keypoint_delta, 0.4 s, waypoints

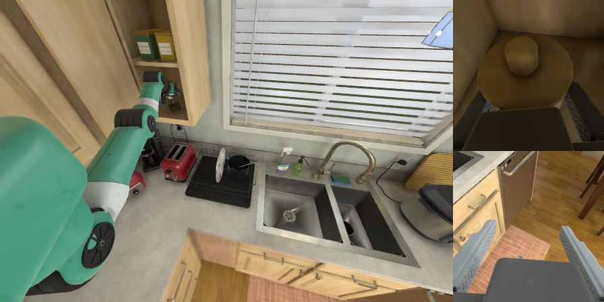R 369 608 -208, 82 54 18, 21 0 -98, 80. L -289 314 809, -6 54 84, 100 0 7, 69. Base. Head 78 42. Camera 885, 0 67 74, 100 0 0

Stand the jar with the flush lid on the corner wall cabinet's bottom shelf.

R500500499 L500505499510500501490500499 B500500500
